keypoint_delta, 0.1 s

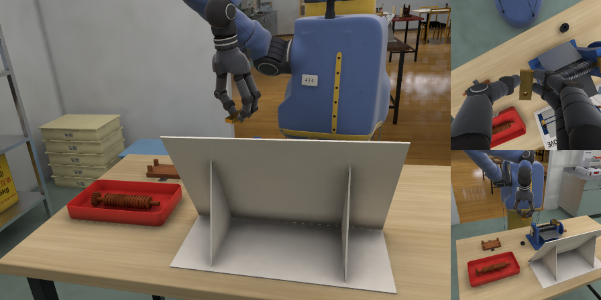R 16 292 992, 11 99 10, 72 -1 -69, 20, tips 0 -21 176, 15 21 178, -15 22 178. Camera 492, -3 38 93, 100 7 0

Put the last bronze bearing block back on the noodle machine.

R530494463487503472475503505t500522490i500481493m500481493
